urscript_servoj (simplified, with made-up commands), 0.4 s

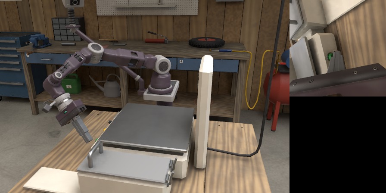R joints 58 72 62 59 -17 71 -15, 583 -187 64, 22 63 -75, 0 -77 -64, 0. Camera 1368 242 570, -90 -23 -36, -24 97 -2
servoj([1.0127, 1.2646, 1.0819, 1.0372, -0.2945, 1.2476, -0.2541])
rq_move(255)

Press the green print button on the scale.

servoj([0.9843, 1.1940, 0.9532, 1.1633, -0.1589, 1.1332, -0.3016])
